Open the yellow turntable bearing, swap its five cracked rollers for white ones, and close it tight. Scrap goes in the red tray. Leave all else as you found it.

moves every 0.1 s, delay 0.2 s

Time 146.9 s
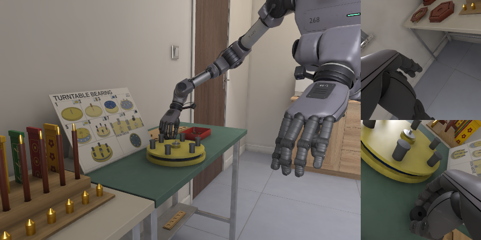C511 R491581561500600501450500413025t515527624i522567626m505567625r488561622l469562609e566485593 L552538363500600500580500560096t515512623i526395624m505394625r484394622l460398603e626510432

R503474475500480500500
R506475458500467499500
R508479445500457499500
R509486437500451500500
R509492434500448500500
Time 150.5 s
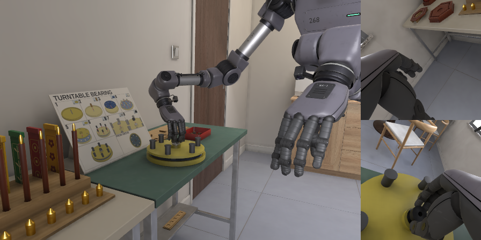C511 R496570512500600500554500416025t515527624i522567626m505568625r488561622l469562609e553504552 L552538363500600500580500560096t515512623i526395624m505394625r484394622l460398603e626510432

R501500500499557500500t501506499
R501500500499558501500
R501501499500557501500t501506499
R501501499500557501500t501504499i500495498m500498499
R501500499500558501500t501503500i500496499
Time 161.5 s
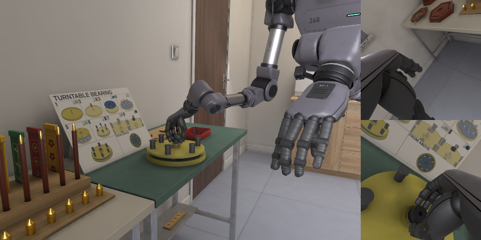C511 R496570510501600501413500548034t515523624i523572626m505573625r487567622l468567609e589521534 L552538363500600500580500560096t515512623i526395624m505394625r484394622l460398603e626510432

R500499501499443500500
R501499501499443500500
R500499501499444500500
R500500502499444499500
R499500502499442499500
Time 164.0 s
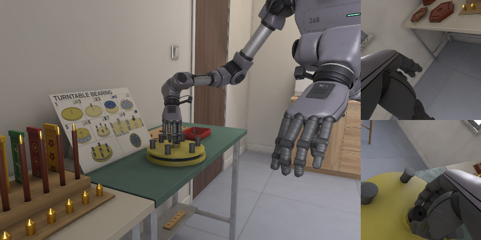C511 R496570512501600501495501400025t514528624i522567625m505568625r488562622l469563609e563504567 L552538363500600500580500560096t515512623i526395624m505394625r484394622l460398603e626510432

R501500499499557501500t502507498m500496499
R501500498500557501500t502506499i500494499
R500500498500558501500
R500500498501559501500t501507498
R500500499501558501500
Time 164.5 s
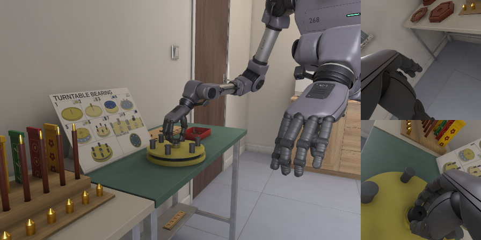C511 R497570511501600500417501444025t515528624i522567625m505568626r488562622l469563609e585513566 L552538363500600500580500560096t515512623i526395624m505394625r484394622l460398603e626510432

R500500499501558501500t501506499i500495499m500497499
R499500499501559500500t502505499
R499500499501558500500
R499500499501557500500
R499500499501556500500t501504499i500497499m500498499
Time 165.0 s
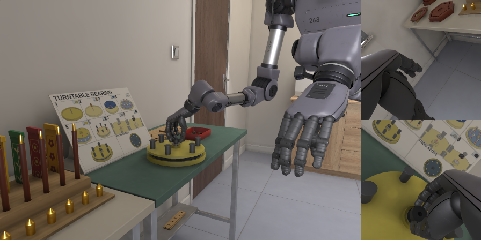C511 R496570511500600499415501553025t515527624i522567626m505568626r488562622l469563609e591521539 L552538363500600500580500560096t515512623i526395624m505394625r484394622l460398603e626510432

R499500499501547499500t500501500i500499500m500499500
R499500499501532499500t499500500i500501500m500501500
R500500499501505499500t500499500i500501500r500501500l500501500
R501500499501479500500i500501500m500501500r500502500l500502500
R503501500500459500500t501499500i500501500m500501500r500502500
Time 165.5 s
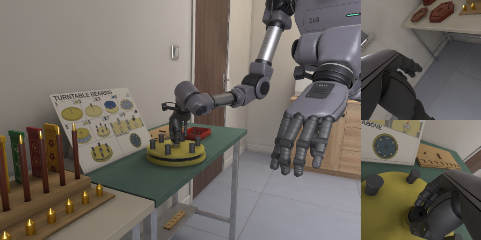C511 R495570511500600500476500597028t514526624i522568626m505570626r488562622l469563609e576517521 L552538363500600500580500560096t515512623i526395624m505394625r484394622l460398603e626510432

R502500500500448500500t500496500i500503500m500503500r500504500l499504500
R501500501500444500500t500496500i500504500m500504500r500504500
R501500501500443500500m500502500l499503500
R502499501499443500500r500505500l499505500
R501499501499443500500m500499499r499506500l499505500
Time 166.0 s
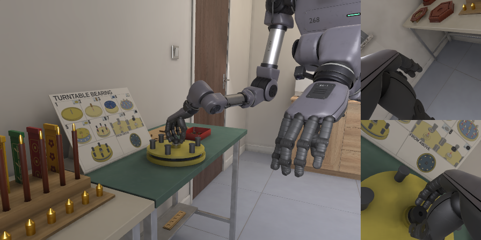C511 R496570511501600501413500549035t514522624i523572626m505574626r487567622l468568609e589521534 L552538363500600500580500560096t515512623i526395624m505394625r484394622l460398603e626510432

R501499501499443500500i500499499r500504500
R500500501499442500500m500499500
R500500502499441500500
R500499502499442500500
R499499502499442499500t501500500
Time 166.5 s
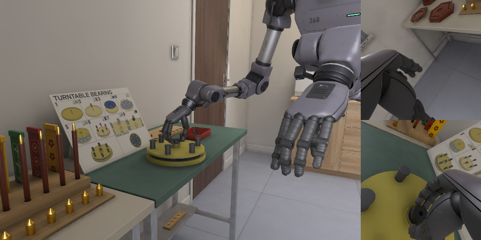C511 R497570511500600501413501450035t514522624i523572625m505573625r487572622l467573609e589515561 L552538363500600500580500560096t515512623i526395624m505394625r484394622l460398603e626510432

R498499501499444499500
R498498501499443499500
R499498501499443498500t500501501m500497500r500497500l500498500
R499499500499443498500t500504501i500497501m500495500r501494500l501495500
R499499499499443498500t500505500m500499500
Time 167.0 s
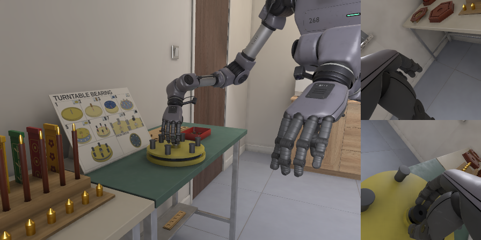C511 R496570512499600501499501400035t515522624i523572625m505572626r487572622l467573609e568505571 L552538363500600500580500560096t515512623i526395624m505394625r484394622l460398603e626510432

R500499499500453498500t500505499i500496500l501496500
R501499500500468498500i500498499m500498499r500497500l501496500
R501499500501496499500t500508498i500496499m500495499r500496500l501496500
R500499500501521500500t501513497i500494499m500494499
R501500501501541500500t501515497i499493499
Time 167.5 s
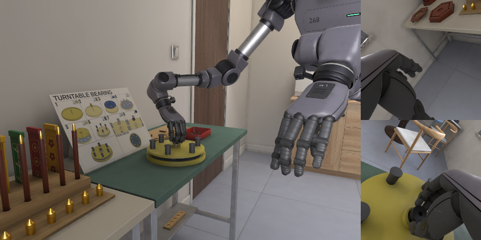C511 R496570512500600499569499428028t515526624i522569625m505569625r488565622l468566609e552504549 L552538363500600500580500560096t515512623i526395624m505394625r484394622l460398603e626510432

R501500500500552500500
R501500499499557500500m500494498
R501500499499558500500t501511497i500494498m500494498
R501500499499558500500t501508498i500495499m500495499
R501500498499558501500t501506498i500497499m500496499
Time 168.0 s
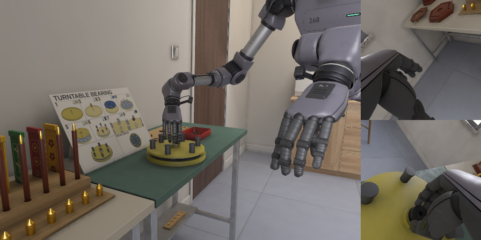C511 R496570512500600501505501400025t515529624i522568626m505569626r488563622l468564609e564504568 L552538363500600500580500560096t515512623i526395624m505394625r484394622l460398603e626510432

R500500498500558501500t501505499
R500500498500557501500t501505499
R500500498500558501500t501507498i500496499
R499500499501558501500t501509497i500496499
R499500499501558500500t501509498i500495499m500495498
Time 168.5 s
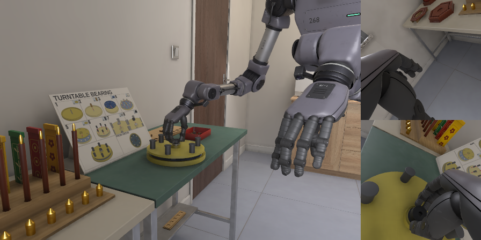C511 R497570511501600499412501453026t515527624i522568625m505569626r488563622l468564609e586513566 L552538363500600500580500560096t515512623i526395624m505394625r484394622l460398603e626510432

R499500499501558500500t501511497i500494499
R498500499501559500500t502512497i499493499m500494498
R498500499502559500500
R499500500502559500500t502513496
R499500500502556500500t501509498i500496499m500496499
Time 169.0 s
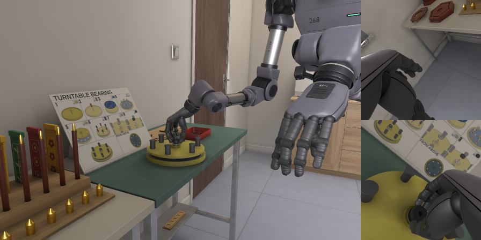C511 R496570510500600498415501553025t515528624i522568625m505569625r488563622l468564609e591521539 L552538363500600500580500560096t515512623i526395624m505394625r484394622l460398603e626510432

R499500500501547500500t500503500i500499500m500499500
R500499501501535499500t500499500i500501500m500501500
R500499501501519499500r500501500l500501500
Rt501499500i500501500m500501500r500502500l500502500
Ri500501500m500501500r500502500
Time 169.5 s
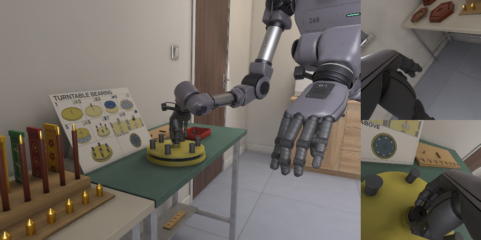C511 R495570511500600500480500598028t514527624i522569626m505570626r488563622l468564609e576517521 L552538363500600500580500560096t515512623i526395624m505394625r484394622l460398603e626510432

Rt500497500i500503500m500503500r500504500l499504500
Ri500503500
Rt500497500m500501500r500503500l499503500
R500500500500496500500t500498500r500505500l499505500
R501500500500485500500t500498500r500505500
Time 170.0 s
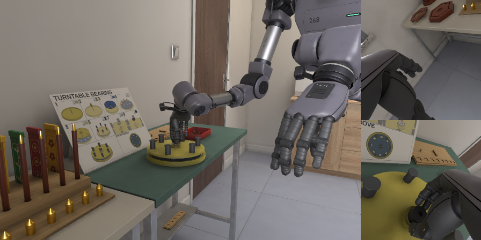C511 R495570511500600500482500598034t515524624i523572626m505573626r487567622l467568609e574517520 L552538363500600500580500560096t515512623i526395624m505394625r484394622l460398603e626510432

R501501500500471500500
R502501500500457500500
R502500500500447500500
R502500501500444500500
R502500501499443500500
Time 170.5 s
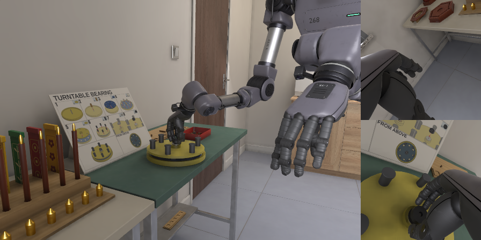C511 R496570510501600500438500579036t515522624i523572626m505573626r487572622l467573609e583519526 L552538363500600500580500560096t515512623i526395624m505394625r484394622l460398603e626510432

R501500501499443500500
R501499501499442501500
R501499501499443500500
R500499501499443500500
R499499501499442500500
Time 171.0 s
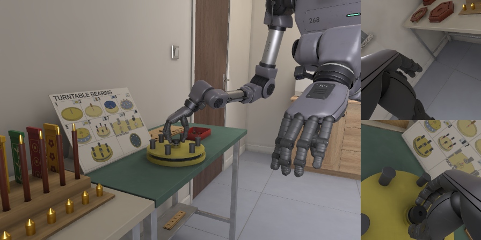C511 R497570511500600501401500487036t515522624i523572626m505572626r487573622l467573609e592519551 L552538363500600500580500560096t515512623i526395624m505394625r484394622l460398603e626510432

R499499502499443499500
R500500502499443499500
R499499501498442499500
R499498501499443499500
R498498500499443499500t500503500i500497500m500497500r500496499l500498500
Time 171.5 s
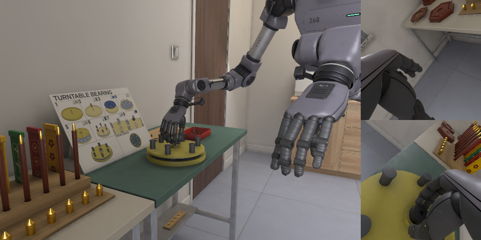C511 R497571512499600502462501408036t515522624i523572626m505572626r487573622l467573609e576507572 L552538363500600500580500560096t515512623i526395624m505394625r484394622l460398603e626510432

R498499500499442498500t500505500i499494500m500494500r501494499l501495500
R499498499499444498500t500505500
R500498499500454498500t500501499i500498499m500499499r500495500l501495500
R501499501501471499500t501505499i500497499m500500499l501496500
R501499501501499499500t501510497i500495498m500498498
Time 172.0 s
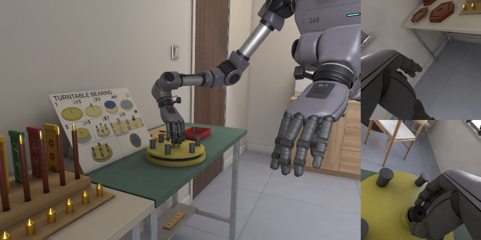C511 R496570512499600499557500418028t515526624i522569626m505568626r487567621l467568609e555504556 L552538363500600500580500561096t515512623i526395624m505394625r484394622l460398603e626510432

R501500501501524499500t500509498m500498499
R501500501500543500500t500507498i500496499
R501500500500553500500t502507498i500496499m500497499
R501500500500557500500t502508498i500495499m500496499
R501500499499558500500t502509498i500494499
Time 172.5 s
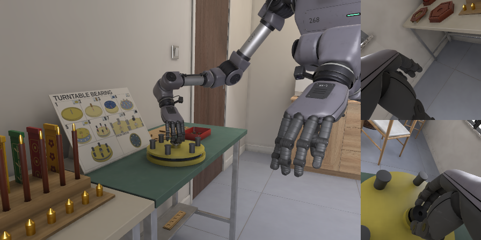C511 R496570512500600501543501410026t514528623i522568625m505569625r488564621l468565609e557504558 L552538363500600500580500560096t515512623i526395624m505394625r484394622l460398603e626510432

R502500499499558501500
R501500498499557501500t501510498i499493499m500495499r500499500l500499500
R501500498499558501500
R500500498500558501500t502510498m500494499
R500500498500558501500i499492499r500499500l500499500
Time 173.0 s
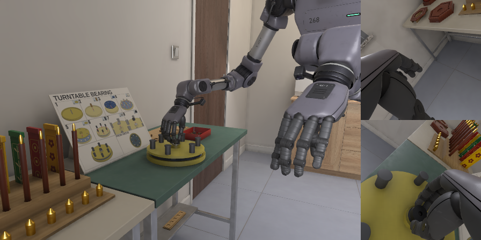C511 R497570511501600500436501423025t514528623i522568625m505569625r488564621l468564609e577508572 L552538363500600500580500560096t515512623i526395624m505394625r484394622l460398603e626510432

R500500498500559501500i499492498
R499500499500559501500
R499500499501558500500
R499500499501557500500
R499500499501558500500
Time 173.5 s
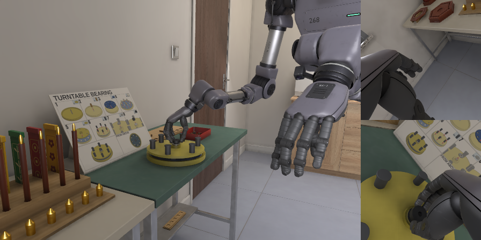C511 R496570511500600499401501516025t515528624i522567625m505568625r488563621l469563609e592519549 L552538363500600500580500560096t515512623i526395624m505394625r484394622l460398603e626510432

R499500499501559500500t502511497i500494498
R499500499501554500500t501507498i500496499m500497499
R499500500501545500500t500502500i500499500m500499500
R499500500501530500500t500499500i500501500m500501500
R500500500501502500500r500501500l500501500
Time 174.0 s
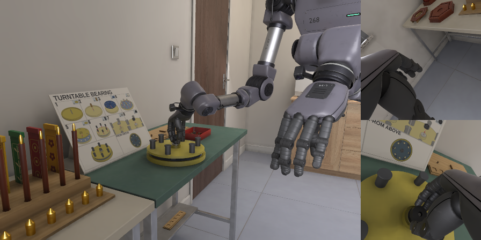C511 R496570511500600499460501592025t514528624i522567625m505569625r488563621l469563609e581519525 L552538363500600500580500560096t515512623i526395624m505394625r484394622l460398603e626510432

R501500499500477500500t501499500i500501500m500501500r500502500l500502500
R503501500500458499500i500501500r500502500
R502500500500447500500t500497500i500503500m500503500r500504500l499504500
R501500500500443500500t500497500i500503500
R501500501499442500500t500497500
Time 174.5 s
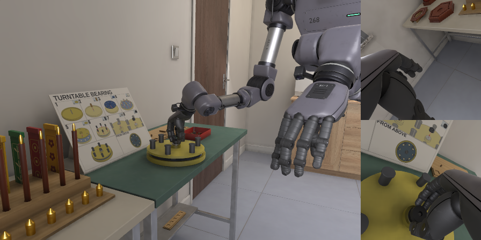C511 R496571511501600500438500579029t515526624i523570625m505571626r488565621l468565609e583519526 L552538363500600500580500560096t515512623i526395624m505394625r484394622l460398603e626510432

R501499501499444501500t500498500r500505500l499504500
R501499501499443501500m500499500r500505500l499505500
R501499501499443500500
R500499501499443500500r500502500
R500499502499442500500
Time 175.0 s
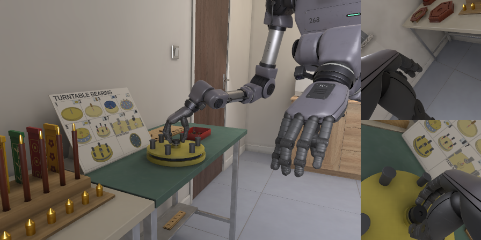C511 R497571511500600501401500487035t515522624i523572625m505573626r487571621l467572609e592519551 L552538363500600500580500560096t515512623i526395624m505394625r484394622l460398603e626510432

R500499502499443499500
R499499502499443499500
R498499501499442499500
R498499501499442499500
R498498500499442498500
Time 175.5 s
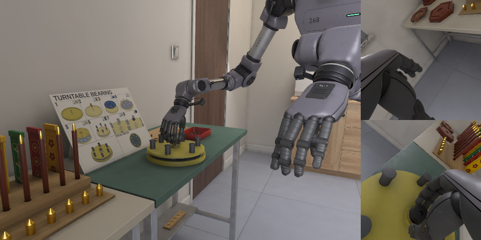C511 R497571512499600502460501408035t515522624i523572625m505572626r487573621l467573609e577507572 L552538363500600500580500560096t515512623i526395624m505394625r484394622l460398603e626510432

R499498500499443498500
R499498499499445498500t500502501i500498500m500497500r500498500l500498500
R500499499500455498500t500504501i500495500m500499500r500495500l501495500
R500499499500467499500t500505500
R500499500501483499500t500502500i500499500m500498500r500496500l501496500
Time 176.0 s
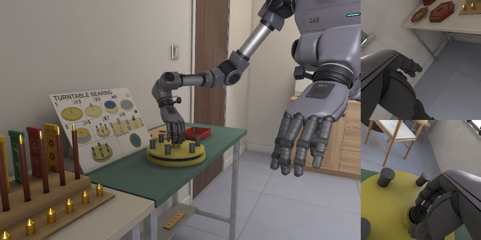C511 R496571512499600499557500418033t515523625i523571625m505571626r487571621l467572609e556504556 L552538363500600500580500560096t515512623i526395624m505394625r484394622l460398603e626510432

Rt501506498i500498499m500496499r500495500l501495500
Rt501510498i500495499m500495499
Rt501509498
R500499500500504500500
R501500500500515500500t501509498i500495499m500495499r500498500l500499500
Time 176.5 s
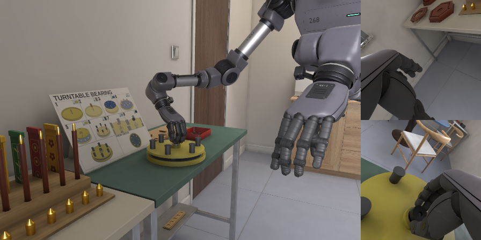C511 R496571512500600500574500432026t515528624i522568625m505569626r488564621l468564609e550504546 L552538363500600500580500560096t515512623i526395624m505394625r484394622l460398603e626510432

R501500500500529500500
R501500500500544500500
R501500500500553500500
R501500500499557500500
R501500499499557501500
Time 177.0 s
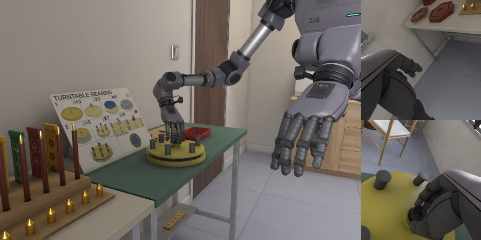C511 R496571512500600501533501406025t515528624i522568625m505569626r488562621l469563609e556504558 L552538363500600500580500560096t515512623i526395624m505394625r484394622l460398603e626510432

R501500499500558501500
R501500499499558501500t501508498
R501500499499558501500t501507498i500496499
R500500498500558501500
R500500498501558501500t501506499
